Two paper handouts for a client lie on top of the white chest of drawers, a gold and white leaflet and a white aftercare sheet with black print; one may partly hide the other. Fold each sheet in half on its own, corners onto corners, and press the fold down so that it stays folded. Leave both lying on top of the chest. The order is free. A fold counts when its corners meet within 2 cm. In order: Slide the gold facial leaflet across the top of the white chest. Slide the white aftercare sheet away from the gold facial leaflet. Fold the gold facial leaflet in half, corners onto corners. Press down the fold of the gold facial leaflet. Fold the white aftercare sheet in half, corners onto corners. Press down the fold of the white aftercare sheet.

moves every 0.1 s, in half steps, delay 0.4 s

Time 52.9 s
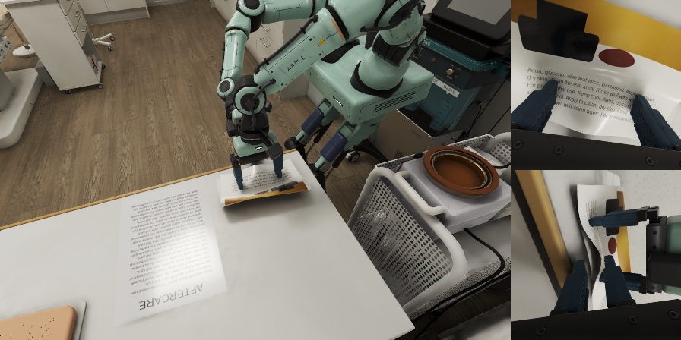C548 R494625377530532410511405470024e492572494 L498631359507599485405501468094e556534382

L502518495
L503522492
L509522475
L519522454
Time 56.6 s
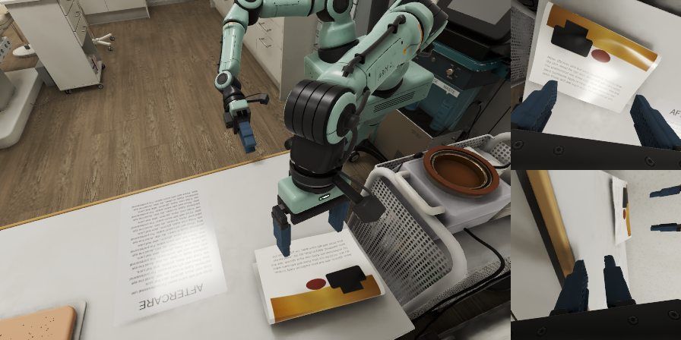C548 R493623380530533410510405469024e491570498 L520603303505598483410498458094e564545371

L478576588531518508500e527496491
L480582587531516507500
L483590575521512505500
L485594558511506503500
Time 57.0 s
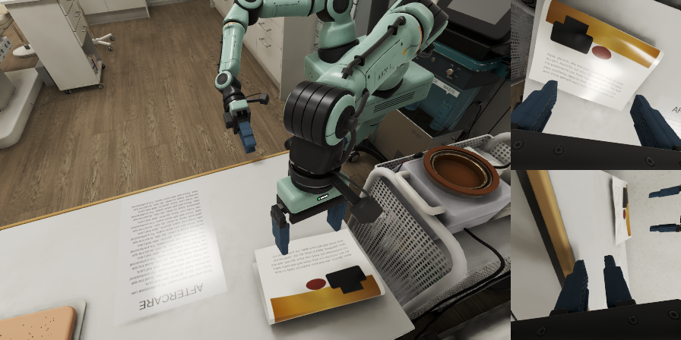C548 R493623380530533410510405469024e491570498 L519606306504599487408498460094e564545371

L491582534
L496560514
L502540499
L503528492
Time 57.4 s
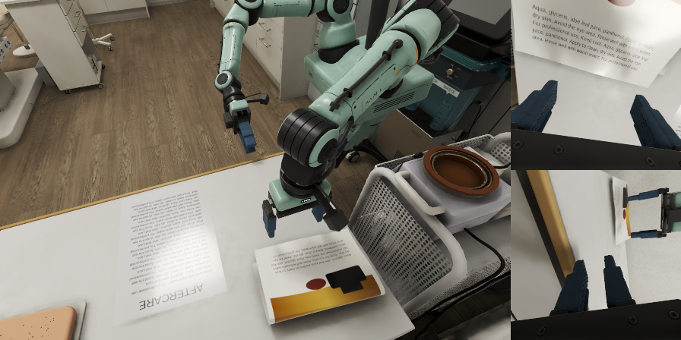C548 R493623380530533410510405469024e491570498 L515621320500600502405500468094e568545369

L505518484
L505508475
L508506469
L510506463
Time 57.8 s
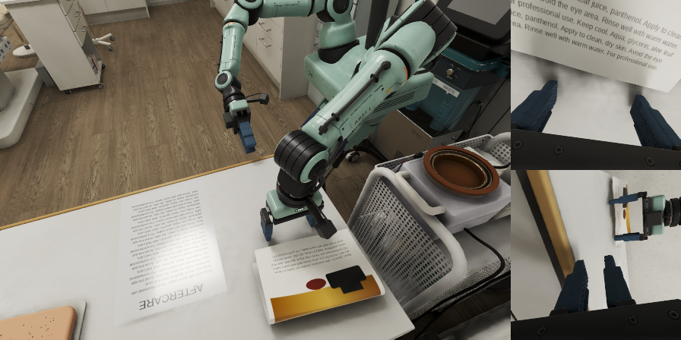C548 R493623380530533410510405469024e491570498 L515632323499600503405500468094e568548368

L512506462
L511506465
L512506467
L508506473
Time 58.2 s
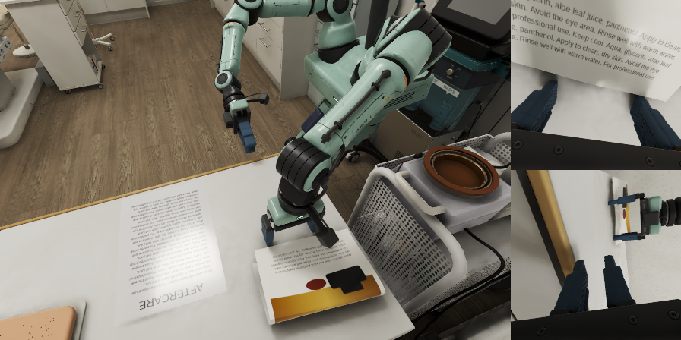C548 R493623381530533410510405469024e491570498 L515632320499600504405500468094e567551367

L507506478
L506506486
hold
hold
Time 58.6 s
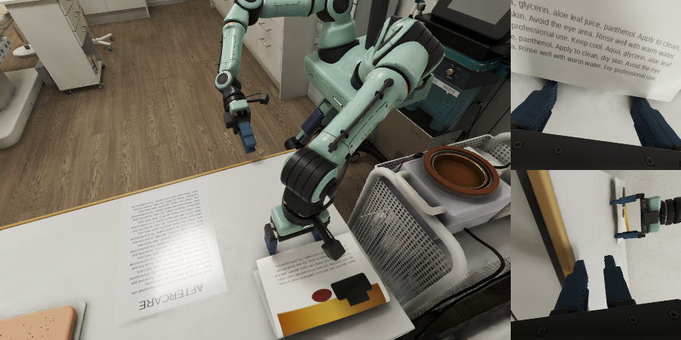C548 R493623381530533410510405469024e491570498 L516632315499600504405500468094e566555366

hold
L501506497
hold
L500504500
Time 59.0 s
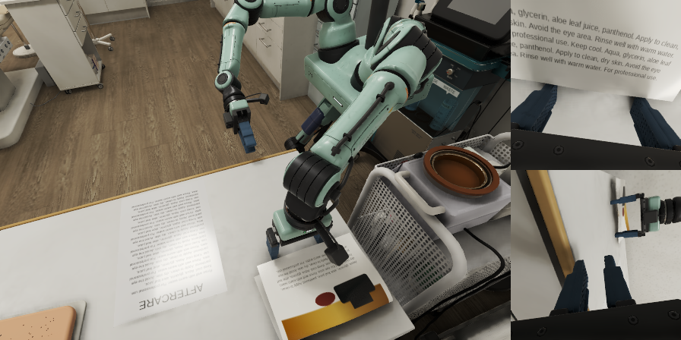C548 R493623381530533410510405469024e491570498 L517632313499600504405500468094e566557366

L498502505
L496496514
L494484519
L492466520500500500500
L498444505492494497500
L503428489486490494500
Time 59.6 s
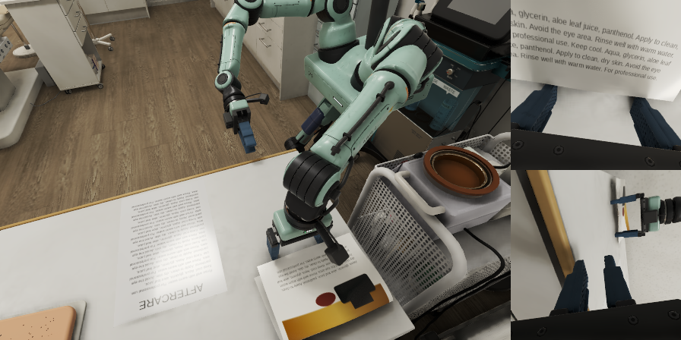C548 R493623380530533410510405469024e491570498 L517632313499600503405500468094e566556366

L515416465480488492500
L521414446477490491500
L524426442477490491500
L517444455482494491500
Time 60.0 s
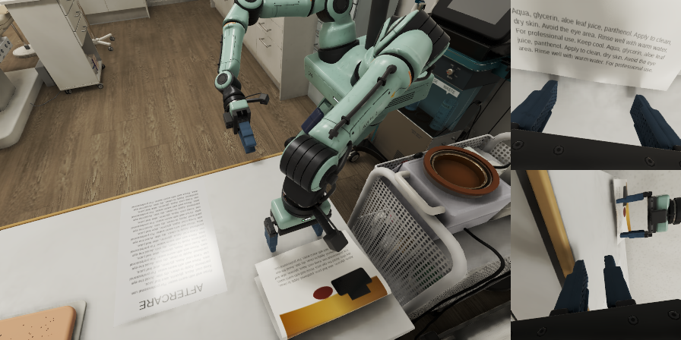C548 R493623380530533410510405469024e491570498 L516626315500600501406500466094e567551367

L510468472488496495500
hold
hold
hold
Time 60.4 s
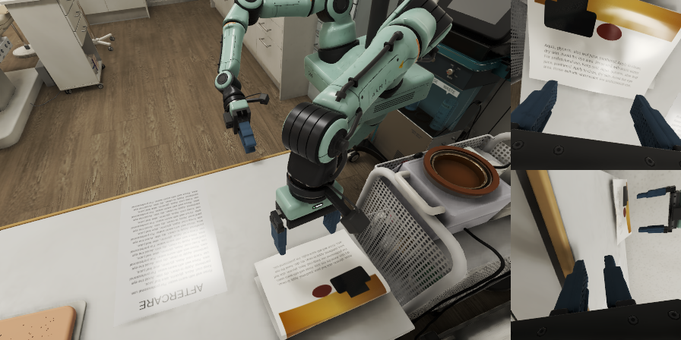C548 R493623380530533410510405469024e491570498 L520611307505599488408500460094e566545370

hold
L497522495500498500500
L495544487500494500500
L494572480500492500500
L493584479
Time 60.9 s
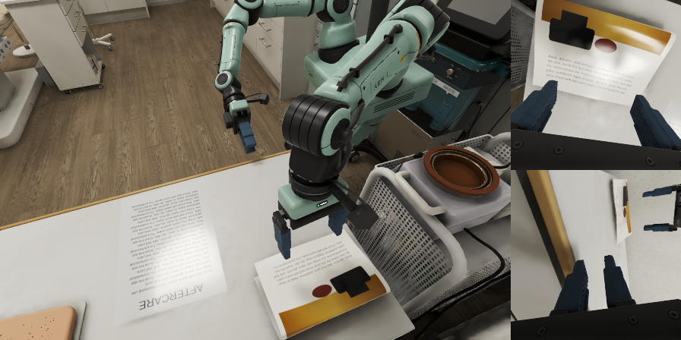C548 R493623380530533410510405469024e491570498 L521609304507598484409500459094e565545370

L495582482500496500500
L498570488
L499552494
L501540497
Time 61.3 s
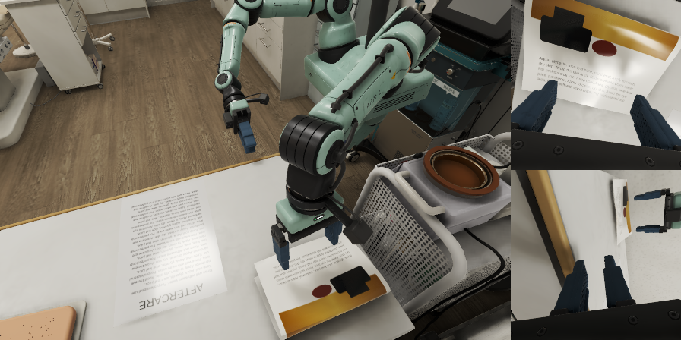C548 R493623380530533410510405469024e491570498 L520617302508598485410500456094e563550369

L500532500
L499528503
L495520516
L487518536500502500500
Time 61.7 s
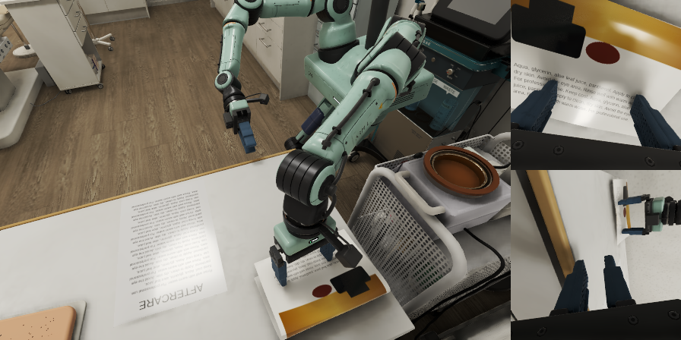C548 R493623380530533410510405469024e491570498 L520629300508599485411500455094e561559367

L478518566502504499500
L471518587503506501500e516434514
L468518603503506501500e512436519
L468518607503506501500e507442521
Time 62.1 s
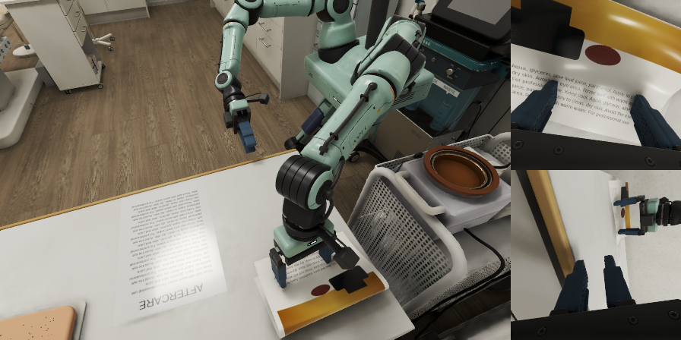C548 R493623381530533410510405469024e491570498 L519631301508598484411500455094e561560367

L466518608503506501500
L466518608503506501500
L467518605503506501500
L467518605502506499500
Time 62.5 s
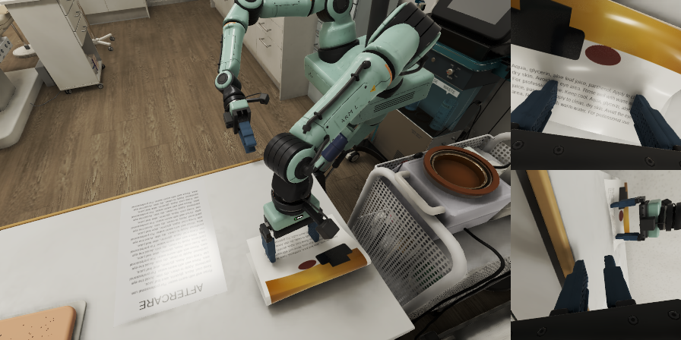C548 R493623381530533410510405469024e491570498 L515631315508598483409500458094e563549370

L467518605503506501500
L468518607503506501500
L468518607503506501500
L469518604502506499500
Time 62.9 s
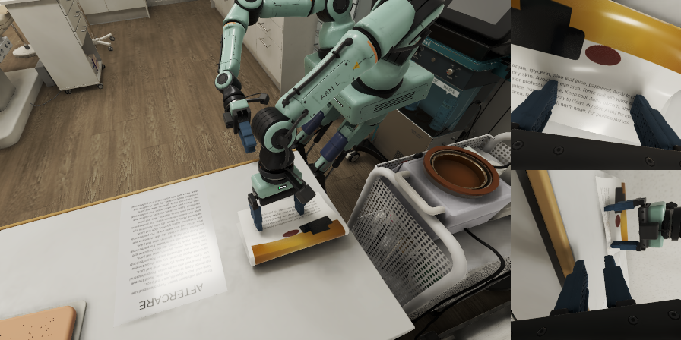C548 R493623381530533410510405469024e491570498 L509631332507598483408500462094e562540375

L472518589
L480518569502504499500
L489518544
L497516524
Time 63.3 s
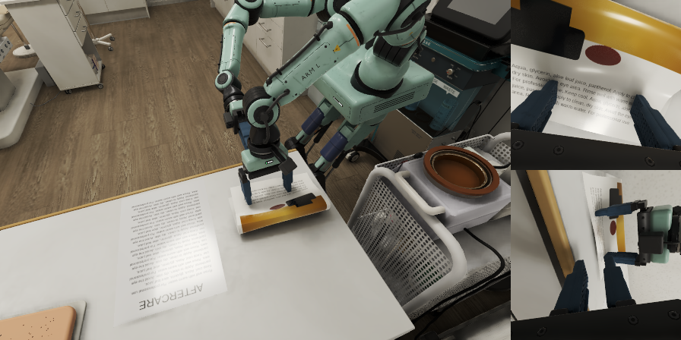C548 R493623381530533410510405469024e491570498 L503631349506598483406500465094e559535380

L499508512
L501498506
L500488504
L501476502500500500500
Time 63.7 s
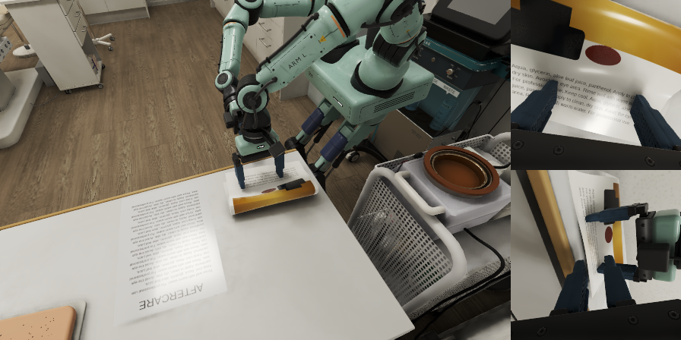C548 R493623381530533410510405469024e491570498 L499631360506598483406500467094e557532383

L500462500
L501452497
L506438481505500502500
L513428459510502502500
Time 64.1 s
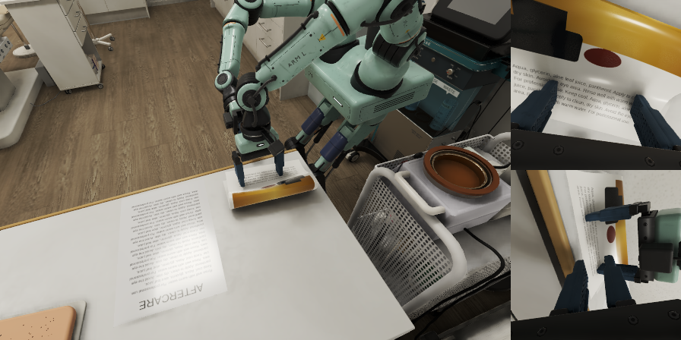C548 R493623380530533410510405469024e491570498 L499630361506598484406501467094e557532384

L520430435514508504500
L524446426516514505500
L519468442514512504500
hold
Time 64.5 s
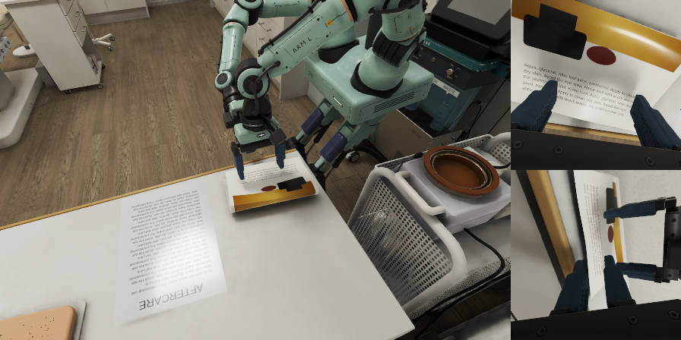C548 R493623380530533410510405469024e491570498 L500621359505599485406500467094e559528385

hold
hold
hold
R508490473504498503476 L504516486503500501500
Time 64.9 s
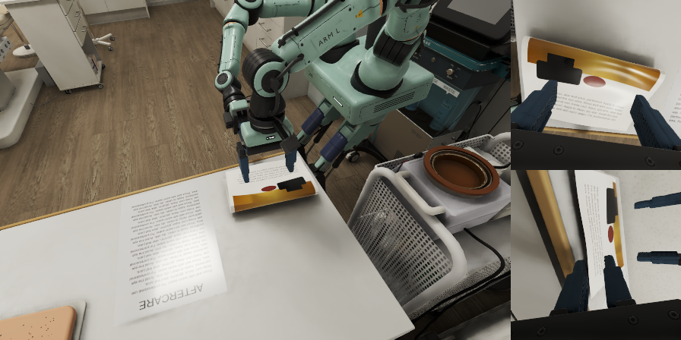C548 R493623380530533410510405469024e491570498 L504612348502600493404500474094e565527382

R518482443506498503500 L508532473507500501500
R526478421 L511546465511500503500
R526484421504500500500 L511550465511500503500
R519492445 L508548473
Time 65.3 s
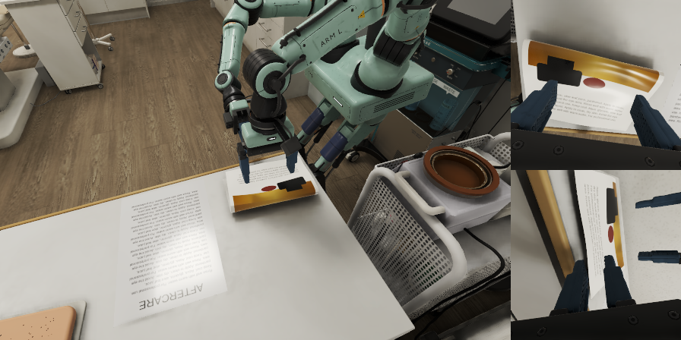C548 R493623380530533410510405469023e491570498 L504612347502600494403500474094e566527382

R508494473 L507546478
L505542479500498500500
L507538478500494500500e500528482
L509534477500492500500
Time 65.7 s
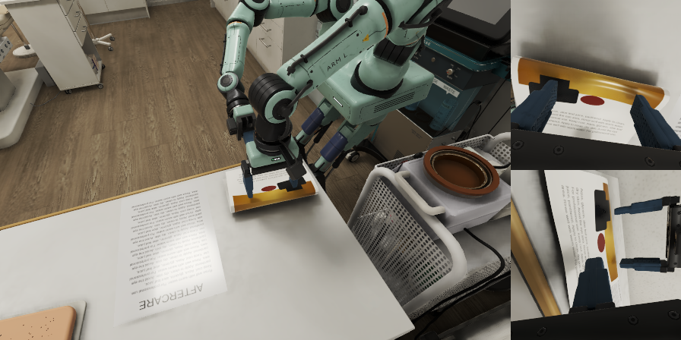C548 R498620368531536412512407466000e495567487 L505620342500600500403500474094e565532378

L509528477500492500500
L507524478500492500500
L506522481500494500500
L504524486
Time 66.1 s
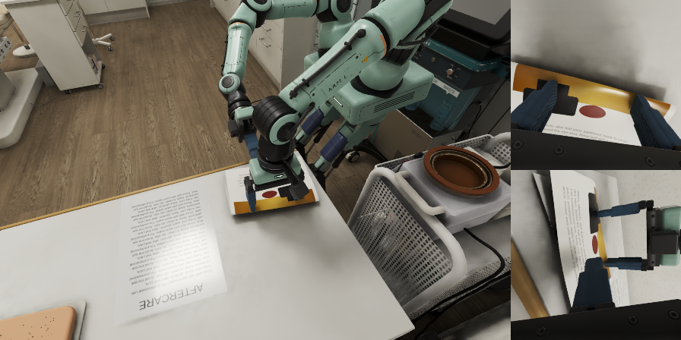C548 R498620366531536412511407466000e497567483 L507627338500600500404500472094e565538375

L503526492
L503522496
hold
L503522496
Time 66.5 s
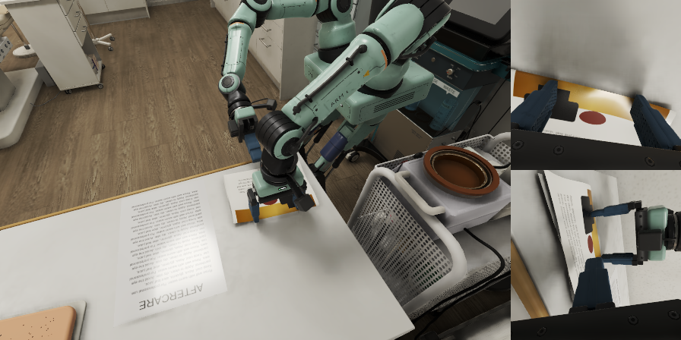C548 R498620366530536412511407466000e497567483 L508631334500600500405500468094e565542372

hold
hold
hold
hold
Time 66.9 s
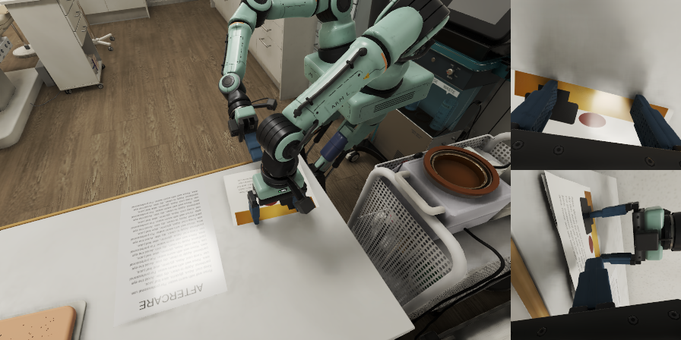C548 R498619366530536412511407466000e497567483 L508632334500600500405500468094e564543372

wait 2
R505518488500510500500
R510536481500518500500
R512548480500516500500
R506544486
R500538491
R499532494
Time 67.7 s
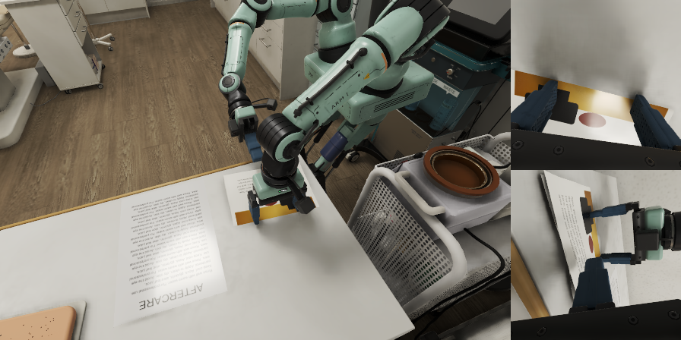C548 R498620366529536411511407466000e497567484 L508632334500600500405500468094e564543372

R500524496
R500516496
L503510496
R499510498 L504498495
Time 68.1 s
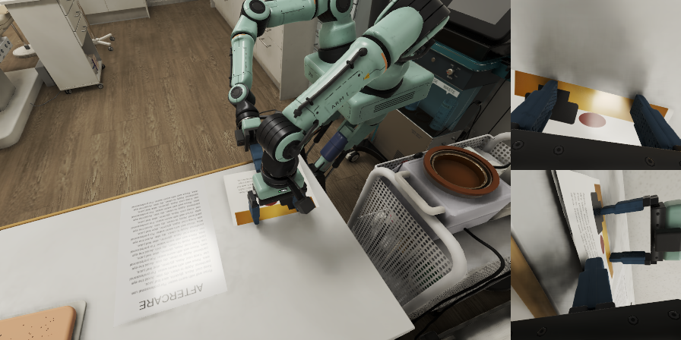C548 R500628363523536409509407466000e496575483 L508632334500600500405500468094e564543372

L511486494499508498500
R499510498 L522478495500516500500
L537482501498516501500
L550494505
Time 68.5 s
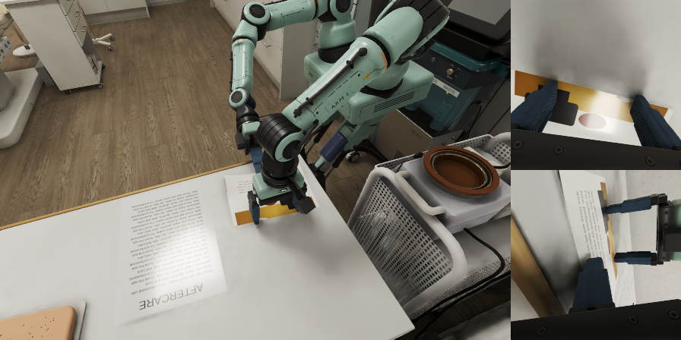C548 R500630363523535409509406466000e496577483 L508632334500600500405500468094e565543372

L544510506
L531520504
L514530502
L504530500
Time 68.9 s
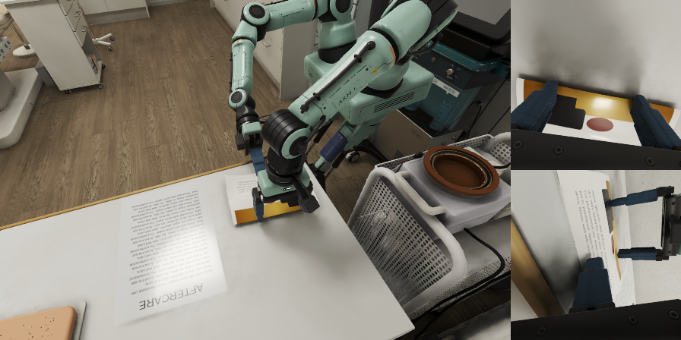C548 R500630363523535409509406466000e496577483 L512629334500600500403500474094e567540372

L500524500
L500520500
L500510500
L497498499
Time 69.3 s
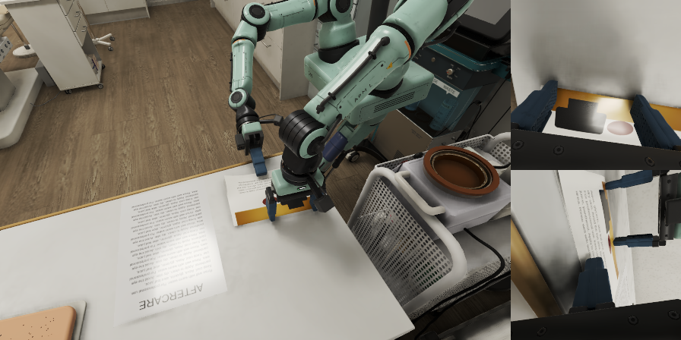C548 R500630363523535409509406466000e496577483 L518632335500600500403500475094e571537372

L485486497
L465478494500500500500
L434478487
L413488480
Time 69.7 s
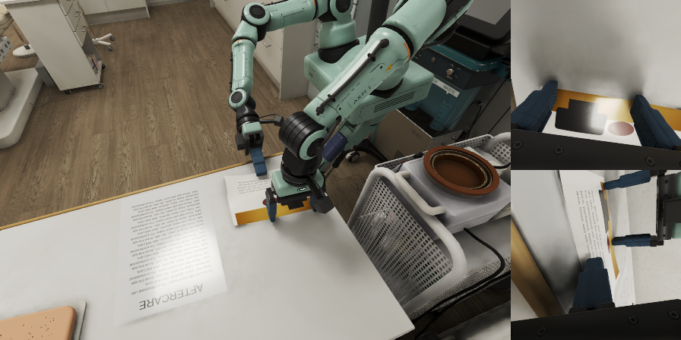C548 R500630363523535409509406467000e496578483 L518632335500600500403500475094e571537372

L412500478
L424510481
L452518487
L475524491
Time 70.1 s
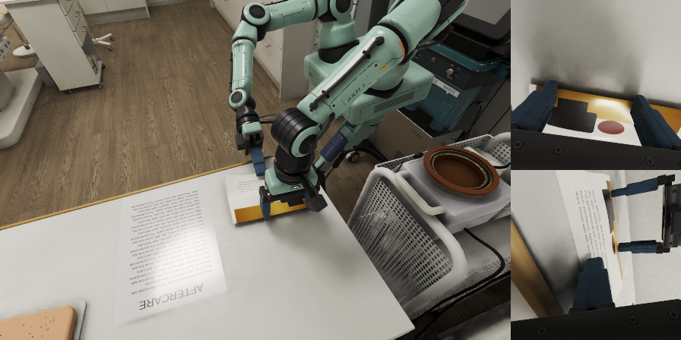C548 R500630363523535409509406467000e496578483 L513629334500600500403500475094e568539372

L491528496
L496530497
L499522498
hold
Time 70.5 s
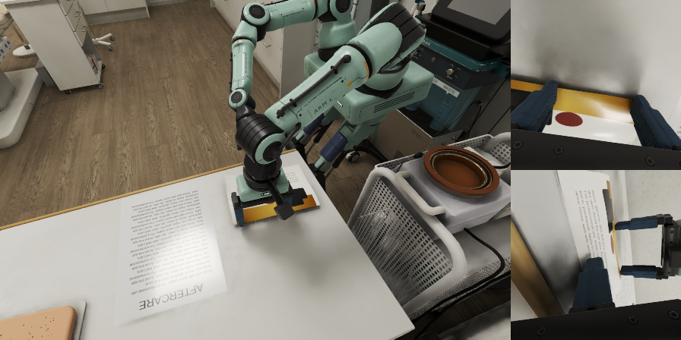C548 R500630363523535409509406466000e496577483 L499630330500600500403500475094e557551372

L499514498
L499504498
L499496498
L500490500
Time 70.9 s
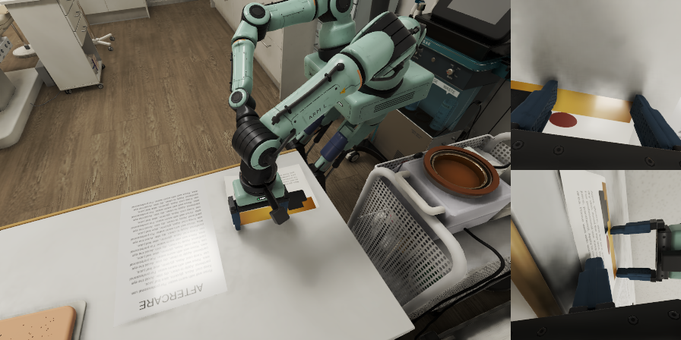C548 R500630363523535409509406467000e496578483 L498632330500600500403500475094e556553372

L501480502
L503474505
L506470508
L513466511
